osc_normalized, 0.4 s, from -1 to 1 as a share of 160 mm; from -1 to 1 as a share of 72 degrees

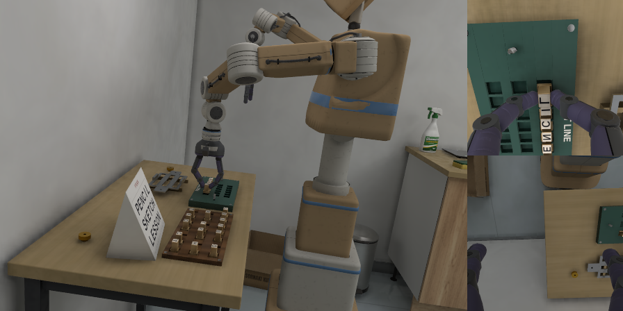R 354 -206 307, 0 0 -100, 0 100 0, 126, tips 0 -74 146, 0 74 147. L 410 180 53, 0 0 -100, 100 8 0, 9, tips 0 13 146, 0 -14 146. Base. Camera 170 1370 443, 13 -96 -23, -98 -16 11

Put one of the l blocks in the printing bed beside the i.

[0.000, 0.000, 0.000, 0.000, 0.000, 0.000, -1.00, 0.000, 0.000, 0.000, 0.000, 0.000, 0.000, 0.000, 0.011, -0.004, 0.000, 0.000, 0.000, 1.00, 0.000, 0.000, 0.000, 0.000, 0.000, 0.000, 0.000, 0.000, 0.000]
